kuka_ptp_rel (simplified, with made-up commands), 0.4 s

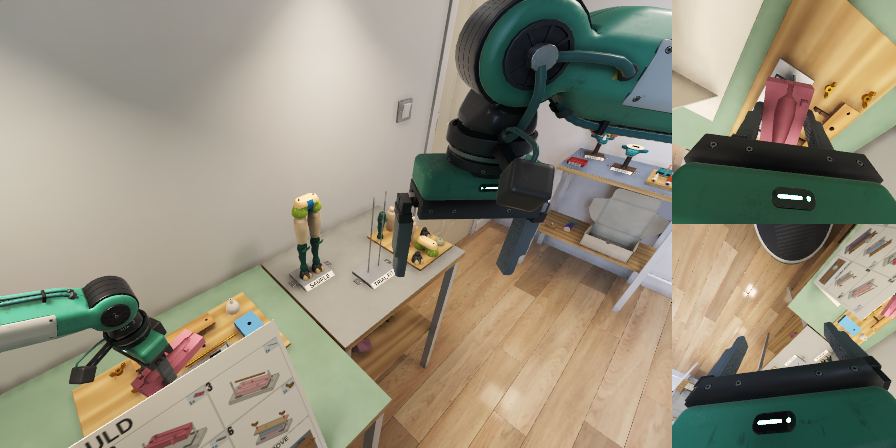R joints 122 42 -86 122 -57 98 -97, 400 -139 1247, 0 0 -100, 0 100 0, 110. L joints 90 65 -113 111 83 -65 20, 503 353 869, 0 -7 -100, 45 89 -6, 56. Torso joints 670. Base. Camera 143 -1 1479, 82 -2 -57, -3 -100 0

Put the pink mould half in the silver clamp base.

R: PTP_REL {A1 0.03, A2 -0.03, A3 0.01, A4 0.06, A5 0.02, A6 -0.02, A7 0.08}
L: PTP_REL {A1 -3.41, A2 -4.73, A3 0.61, A4 -4.36, A5 1.20, A6 1.87, A7 -16.33}
L: GRIP(44.5)
